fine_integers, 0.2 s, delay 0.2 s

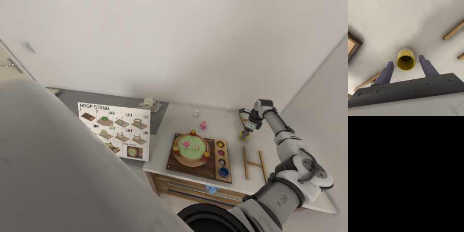R 899 -26 53, 0 -1 -100, 100 -8 0, 68. Base. Camera 236 51 647, 58 45 -68, 61 -79 0
89859,-2564,5270,23026,21277,-43,6772,0,0,0

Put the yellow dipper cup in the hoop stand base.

89881,-2575,4181,23030,21261,-29,6772,18,-7,0
